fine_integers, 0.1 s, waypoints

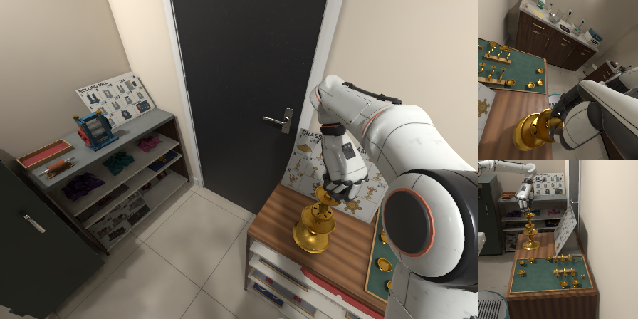R 538 180 1084, 7 11 -99, -54 -83 -13, 19, tips 21 44 176, 34 85 178, 9 85 178, -14 59 82, -31 58 74. Base. Camera 13 202 1591, 63 40 -67, 53 -85 0
53760,17998,108360,-28907,8545,-569,1898,2130,4427,17621,3400,8452,17827,943,8459,17774,-1401,5861,8154,-3068,5837,7371,0,0,0

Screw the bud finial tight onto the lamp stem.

53758,17983,108399,-26364,14874,-1012,410,2417,7262,16648,3096,6899,17298,853,7095,17179,-1497,6072,7904,-3013,5865,7292,0,54,6
